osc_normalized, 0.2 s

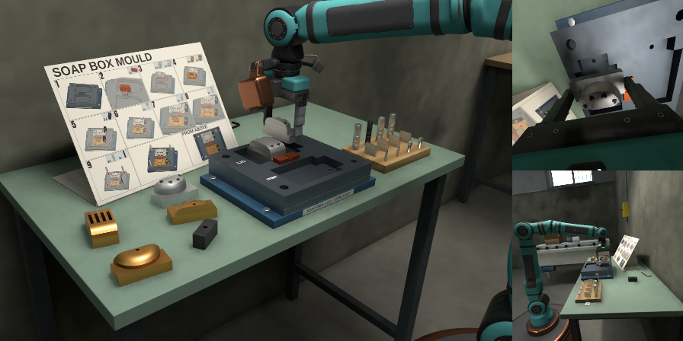R 635 89 940, 0 0 -100, -100 10 0, 92. Camera -72 929 1332, 62 -66 -42, -72 -69 3

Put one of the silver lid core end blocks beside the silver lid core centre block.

[0.003, 0.000, -0.090, 0.000, 0.000, 0.000, -0.48]
